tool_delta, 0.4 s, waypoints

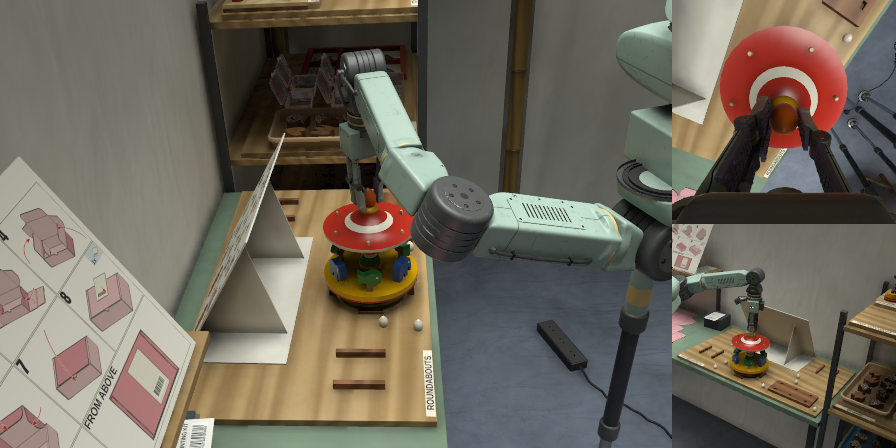R 22 681 1201, 0 100 0, 92 0 40, 28. Base. Camera 916, -3 53 85, 100 6 0

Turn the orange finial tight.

R500500500500500502510
